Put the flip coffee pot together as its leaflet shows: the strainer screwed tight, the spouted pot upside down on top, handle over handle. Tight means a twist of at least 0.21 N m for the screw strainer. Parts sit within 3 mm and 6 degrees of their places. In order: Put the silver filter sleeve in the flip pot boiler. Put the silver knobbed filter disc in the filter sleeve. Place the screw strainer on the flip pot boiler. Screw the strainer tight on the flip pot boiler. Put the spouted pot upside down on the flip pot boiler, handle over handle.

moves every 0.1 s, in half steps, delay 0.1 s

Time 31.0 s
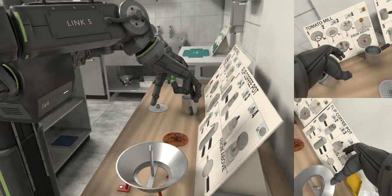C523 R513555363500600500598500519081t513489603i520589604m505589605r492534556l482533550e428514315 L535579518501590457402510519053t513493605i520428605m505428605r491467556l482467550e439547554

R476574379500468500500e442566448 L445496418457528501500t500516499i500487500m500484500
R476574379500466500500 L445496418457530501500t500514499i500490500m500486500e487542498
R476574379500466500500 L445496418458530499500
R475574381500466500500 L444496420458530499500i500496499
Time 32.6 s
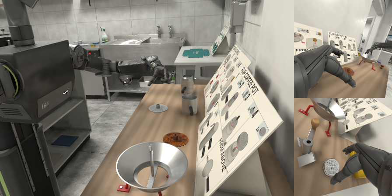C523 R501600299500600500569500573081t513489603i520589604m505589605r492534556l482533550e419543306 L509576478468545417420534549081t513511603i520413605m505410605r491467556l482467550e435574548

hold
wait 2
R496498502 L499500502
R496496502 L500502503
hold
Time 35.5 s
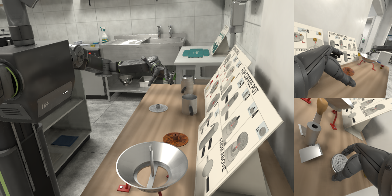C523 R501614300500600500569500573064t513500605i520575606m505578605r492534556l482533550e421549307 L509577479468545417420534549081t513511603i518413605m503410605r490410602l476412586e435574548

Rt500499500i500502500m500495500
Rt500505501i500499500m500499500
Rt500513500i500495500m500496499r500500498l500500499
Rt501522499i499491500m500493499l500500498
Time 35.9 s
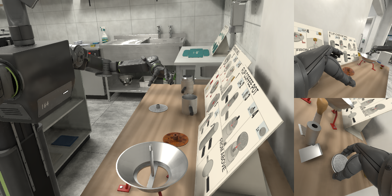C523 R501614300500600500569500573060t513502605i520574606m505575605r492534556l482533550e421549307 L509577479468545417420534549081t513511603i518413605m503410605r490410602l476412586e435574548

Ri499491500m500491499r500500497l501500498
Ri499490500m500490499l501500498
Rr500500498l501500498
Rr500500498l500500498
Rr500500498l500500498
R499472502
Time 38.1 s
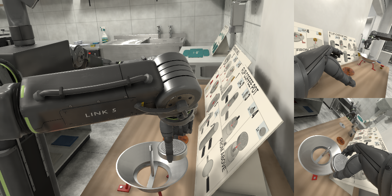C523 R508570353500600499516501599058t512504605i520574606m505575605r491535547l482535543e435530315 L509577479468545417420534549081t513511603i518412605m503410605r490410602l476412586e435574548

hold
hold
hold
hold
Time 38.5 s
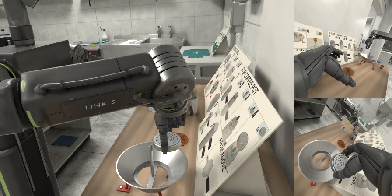C523 R507569354499600500514500599058t512504605i520574606m505575605r491535547l482535543e435530315 L510577479468545417420534549081t513511603i518412605m503410605r490410602l476412586e435574548

hold
hold
R497500498t502519499r500501500
hold
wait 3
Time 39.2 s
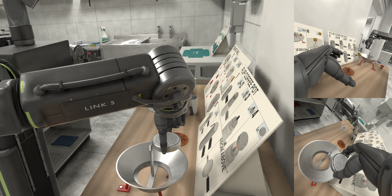C523 R507570354499600500515500599058t513504605i520574606m505575605r491536547l482535543e434530315 L510577479468545417420534549081t513511603i518412605m503410605r490410602l476412586e435574548

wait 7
B500503500
B500508500
B500516500
B500524500
B500531500
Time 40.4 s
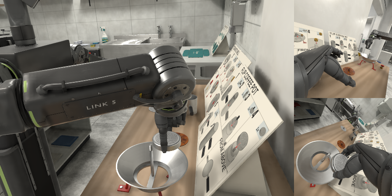C523 R508570357499600500515500599058t513504605i520574606m505575605r491536547l482535543e436530320 L510576482468546417420533549081t513511603i518412605m503410605r490410602l476412586e436574554

B500537499
B500544499
B501550499
B501555500
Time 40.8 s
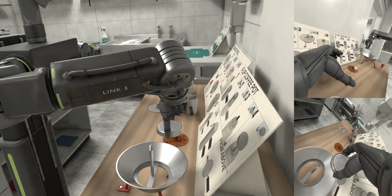C523 R512570376499600500515500599058t513504605i520574606m505575605r491536547l482535543e440530337 L515576501468546417420533549081t513511603i518412605m503410605r490410602l476412586e440574570

B500559500
B500564500
B500567499
Rt500519499 B501569499
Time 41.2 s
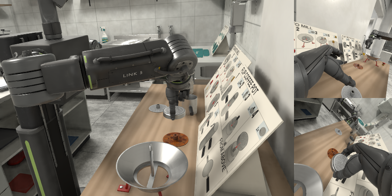C523 R517570398499600500515500599058t513504605i520574606m505575605r491536547l482535543e445530362 L520576522468546417420534549081t513511603i518412605m503410605r490410602l476412586e447574595

B501571499
B501572499
B500572499
B500571500
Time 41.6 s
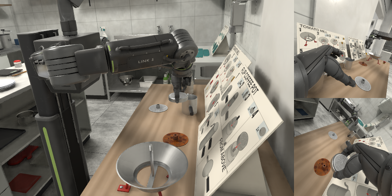C523 R524570426499600500515500599058t513504605i520574606m505575605r491536547l482535543e452530391 L528577551468545417420533549081t513511603i518412605m503410605r490410602l476412586e454574624

B500570500
R497498498 B500567499
B500564499
B501560499
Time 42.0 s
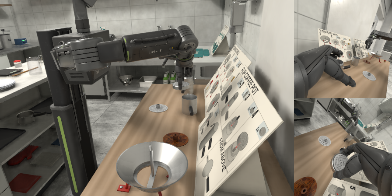C523 R530569454499600500515500599058t513504605i520574606m505575605r491536547l482535543e458530418 L534577579468545417420534550081t513511603i518412605m503410605r490410602l476412586e461574651

B501556500
B500551500
B500545500
B500538499
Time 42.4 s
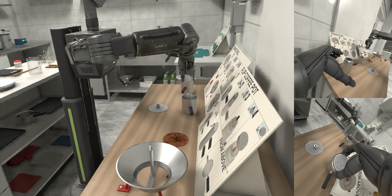C523 R536570476499600500515500599058t513504605i520574606m505575605r491536547l482535543e464530439 L540577600468545417420534550081t513511603i518412605m503410605r490410602l476412586e466574672

B500531499
B500525500
B501517500
B500510500
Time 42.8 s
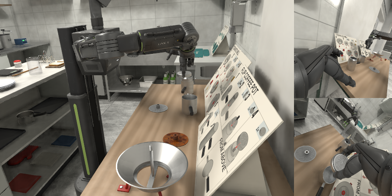C523 R539569488499600500515500599058t513504605i520574606m505575605r491536547l482535543e466530449 L543577613467545417420534550081t513511603i518412605m503410605r490410602l476412586e469574682

hold
hold
hold
hold
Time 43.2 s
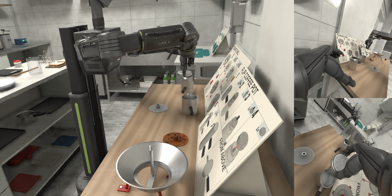C523 R539569488499600500516500599058t513504605i520574606m505575605r491536547l482535543e466530450 L543577613468545417420534550081t513511603i518412605m503410605r490410602l476412586e469574683

hold
hold
hold
hold
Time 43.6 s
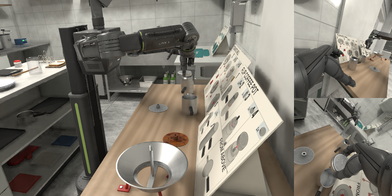C523 R539569489499600500515500599058t513504605i520574606m505575605r491536547l482535543e466530450 L543577613467545417420534550081t513511603i518412605m503410605r490410602l476412586e469574683

hold
R510508544504490501500 L511514464496498512500
R520516588510482500500 L527530428492496524500
R530522626513474499500e576516555 L541542399488494533500
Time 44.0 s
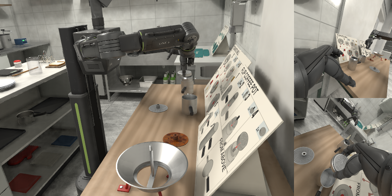C523 R540570494499600502511498599058t513504605i520574606m505575605r491536547l482535543e470531452 L544578609466542416418530549081t513511603i518412605m503410605r490410602l476412586e472575682

R535524636514472501500e576516565 L548546389487494538500
R535524639514470501500e578518576 L548546386487492538500
R532524639516470499500e579524585 L543544386487492538500
R531524638516470499500 L542544384487492538500
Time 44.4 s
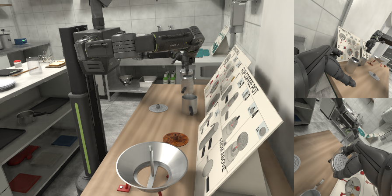C523 R546574514498600508497492600057t513504605i520574606m505575605r491536547l482535543e483534464 L552585593461529413412517545081t513511603i518412605m503410605r490410602l476412586e482583672

R531526638516470499500 L542546384487492538500
R531534631513472499500 L543546386489492536500
R529542620513474499500 L540544393490492535500
R519534586508482499500e539530585 L529530422494494525500
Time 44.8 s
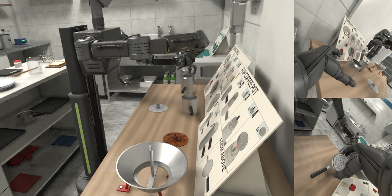C523 R552579536495599515480484597057t513504605i520574606m505575605r491536547l482535543e494540481 L559592574459514410409501541081t513511603i518412605m503410605r490410602l476412586e491590659

R508522547e522516551 L514516453
R500506517e508502520
hold
R496498499501500498500
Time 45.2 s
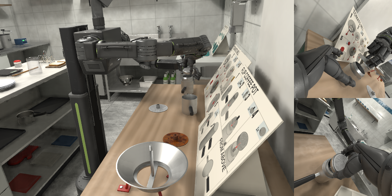C523 R554583545495598518474481595057t513504605i520574606m505575605r491536547l482535543e497541487 L562595566460509409409493540081t513511603i518412605m503410605r490410602l476412586e494591654

hold
hold
hold
hold
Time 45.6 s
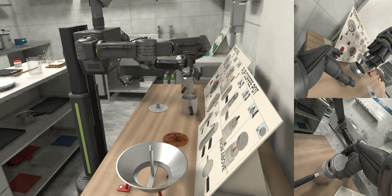C523 R554583545495598518474481595057t513504605i520574606m505575605r491536547l482535543e497541487 L562595566460509409408493540081t513511603i518412605m503410605r490410602l476412586e494591654

hold
L497498498
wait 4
Rt502518499
hold
hold
hold
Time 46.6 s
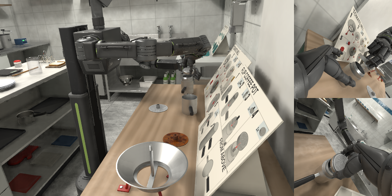C523 R554583545495598518474481595058t513504605i520574606m505574605r491536547l482535543e497541487 L562595566460509409408493540081t513511603i518412605m503410605r490410602l476412586e494591654

hold
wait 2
R494512498499500502500t500523498i498488500m500489499 L486500475
R491524496499500504500t501535493i498482498m500483497l500500501 L475502450
R491530496t502538492i498480498m500481497 L467504429
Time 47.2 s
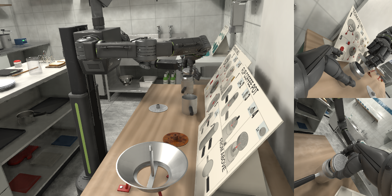C523 R553584545494598518475481595057t513504605i520573606m505574605r491536547l482535543e497542487 L560595563460509409408493540081t513511603i518412605m503410605r490410602l476412586e494592654

R494528495t502539491m500481496 L465504425
R496520502m500480496 L469504433
R494512508498500499500l500500499 L473504446
R493506513488500496500 L479504460e509502487
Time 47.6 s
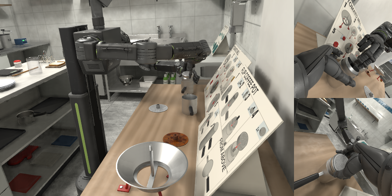C523 R553589545493598518475481595056t513505605i520573606m505574605r491536547l481535543e497545487 L556596552460509409408493540081t513511603i518412605m503410605r490410602l476412586e495594650

R493504513476500492500 L486502472
R495506511470500491500 L490500483
R495506506471500492500 L494498491t500492502i500503501m500503500r500503500l500502501
R496504502480500493500 L495498494t500486502i500508501m500509500r500509500l500506503
